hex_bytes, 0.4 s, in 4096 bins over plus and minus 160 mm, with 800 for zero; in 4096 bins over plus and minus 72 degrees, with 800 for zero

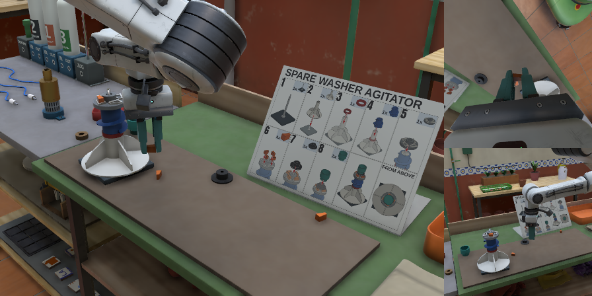R -147 480 950, 0 100 0, -97 0 -26, 19. Base. Camera 635, 0 46 89, 100 -1 0

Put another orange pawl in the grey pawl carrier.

35597853A804804673FFC800800800
